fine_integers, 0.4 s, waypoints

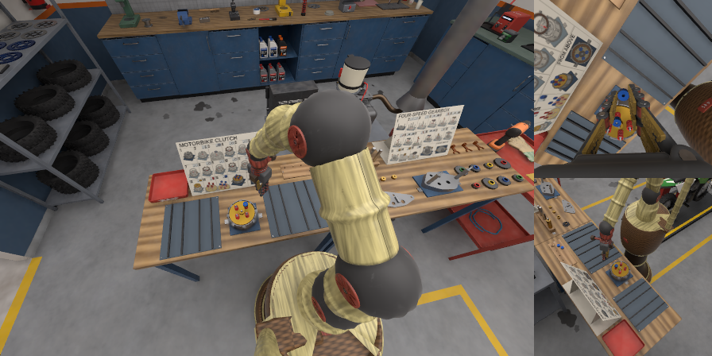R 505 114 145, 1 -1 -100, -77 -63 0, 21. Base. Camera 47 179 926, 55 -11 -83, -20 -98 0
50483,11394,14467,28359,-13445,243,2111,0,0,0

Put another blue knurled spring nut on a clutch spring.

45097,19503,15566,31351,-1943,18,1241,-1,1,0
